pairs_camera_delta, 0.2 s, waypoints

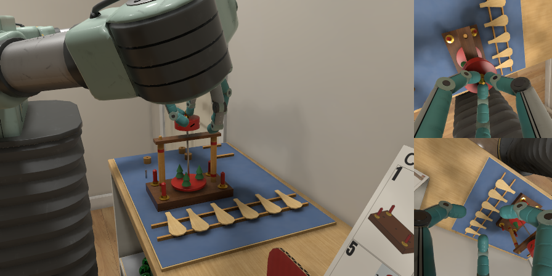R -5 -24 628, 0 95 32, -39 -30 87, 55, tips 0 -36 137, 30 18 137, -31 18 137. L -49 -66 851, 18 98 9, 59 -3 -81, 9, tips 0 11 146, 11 -7 146, -11 -7 146. Base. Camera 447, 0 -95 -32

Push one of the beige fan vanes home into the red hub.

R: position x=+0 y=+0 z=+0 grip=+72 thumb thumb_x=+0 thumb_y=-40 thumb_z=+11 index index_x=+34 index_y=+19 index_z=+11 middle middle_x=-34 middle_y=+20 middle_z=+11 | L: position x=+0 y=+0 z=+0 grip=-9 thumb thumb_x=+0 thumb_y=-4 thumb_z=-2 index index_x=-5 index_y=+3 index_z=-2 middle middle_x=+4 middle_y=+2 middle_z=-2 | base forward=+0 left=+0 turn_left=+0.0
